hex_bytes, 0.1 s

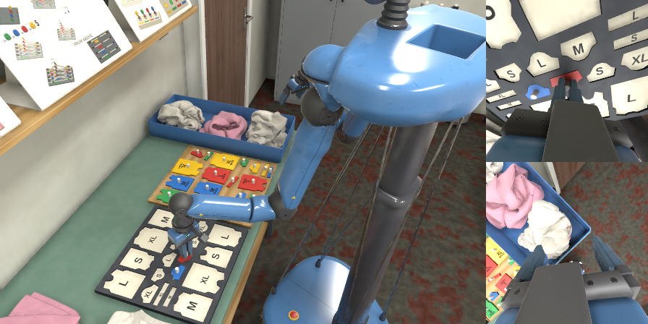R 239 878 1603, -26 91 34, 80 0 60, 94. L -167 1070 866, 0 100 0, 75 0 67, 11. Base. Camera 1105, 2 62 79, 100 -2 0

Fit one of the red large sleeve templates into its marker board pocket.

8008008008008008000008008027F9800800800B65800800800
